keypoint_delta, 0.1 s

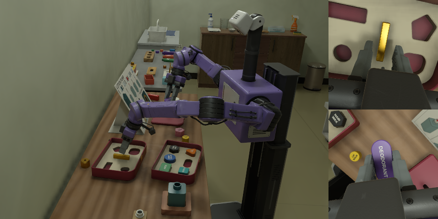R 47 623 1567, -25 92 -29, -77 -1 64, 31. L -160 759 1289, -34 94 6, 18 0 98, 35. Base. Camera 1617, 1 40 92, 100 -3 0

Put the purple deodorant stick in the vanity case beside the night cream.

R519501426504500502512501486 L500500500 B500500500
